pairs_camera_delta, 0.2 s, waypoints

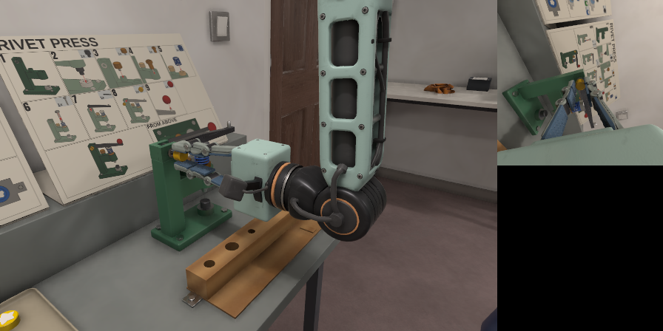R -103 -14 539, -79 -22 57, -2 -93 -38, 21. Base. Camera 375, -1 -92 -38

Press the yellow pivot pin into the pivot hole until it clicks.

position x=-11 y=-3 z=+9 rotation rx=+0.1 ry=+0.4 rz=-0.6 grip=-11 | base forward=+0 left=+0 turn_left=+0.0
